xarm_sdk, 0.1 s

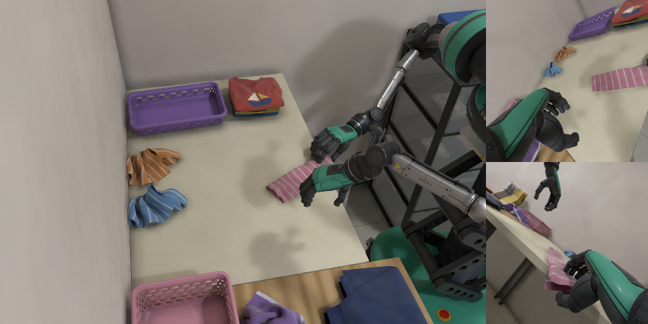R 464 -201 759, 63 27 -73, 66 30 69, 44, tips 15 19 124, 21 77 125, 4 78 125, -13 76 122, -28 78 109. L 574 69 906, 1 0 -100, -86 51 -1, 50, tips 15 -15 124, 21 -79 125, 4 -79 125, -13 -80 122, -28 -82 110. Base. Camera 926 780 1772, -15 -70 -69, -98 20 0
right.set_servo_cartesian([464.0, -200.7, 759.4, 136.6, 0.6, 113.7])
right.set_gripper_position(387)
right.move_thumb(15.3, 18.7, 124.0)
right.move_index(21.1, 77.0, 125.0)
right.move_middle(3.8, 77.9, 125.0)
right.move_ring(-12.9, 75.8, 121.9)
right.move_little(-27.5, 78.2, 108.9)
left.set_servo_cartesian([574.0, 68.6, 905.7, -179.6, 0.0, -120.8])
left.set_gripper_position(438)
left.move_thumb(15.2, -14.6, 124.2)
left.move_index(20.7, -78.8, 125.2)
left.move_middle(4.3, -79.3, 125.1)
left.move_ring(-12.8, -80.4, 121.8)
left.move_little(-27.6, -82.1, 109.6)
base.move(0.0, 0.0, 0.0)

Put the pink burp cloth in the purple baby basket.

right.set_servo_cartesian([466.8, -199.5, 761.8, 132.5, 0.8, 113.6])
right.set_gripper_position(324)
right.move_thumb(15.3, 21.9, 123.9)
right.move_index(21.0, 72.6, 125.0)
right.move_middle(3.8, 73.7, 125.0)
right.move_ring(-12.9, 70.2, 121.9)
right.move_little(-27.5, 73.2, 109.2)
left.set_servo_cartesian([573.8, 68.8, 905.4, -179.6, 0.0, -120.8])
left.move_thumb(15.3, -14.3, 124.3)
left.move_index(20.7, -78.7, 125.9)
left.move_middle(4.3, -79.2, 125.1)
left.move_ring(-12.9, -80.9, 121.8)
left.move_little(-27.6, -82.3, 109.5)
base.move(-0.1, 0.0, 0.0)
